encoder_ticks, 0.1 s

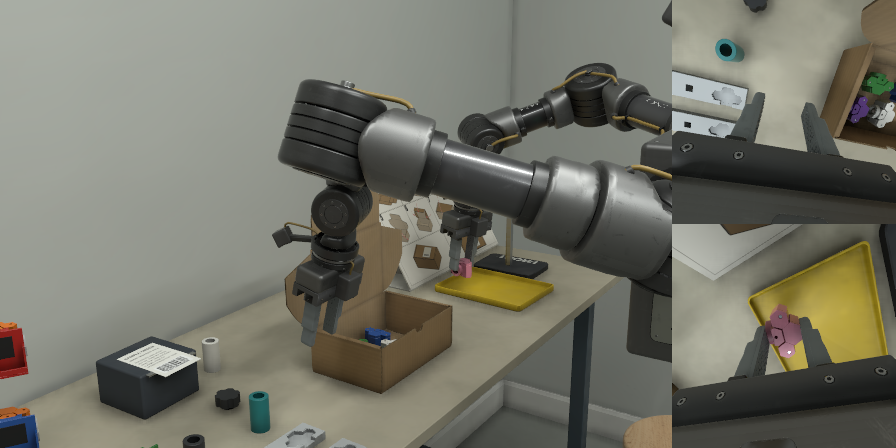R joints 105 32 -124 80 -62 9 -26, 631 -340 68, 14 -3 -99, -27 -96 0, 36. L joints 113 34 -117 108 -67 1 -17, 563 251 137, 24 0 -97, 0 -100 0, 44. Torso joints 675. Base. Camera -123 1111 607, 58 -77 -27, -80 -60 -3
3240,2414,637,2958,1338,2156,1754,36,3337,2430,719,3276,1286,2058,1855,44,675,0,0,2048

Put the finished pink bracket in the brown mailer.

3264,2381,660,2999,1310,2161,1790,0,3337,2431,719,3276,1286,2059,1854,44,675,0,0,2048
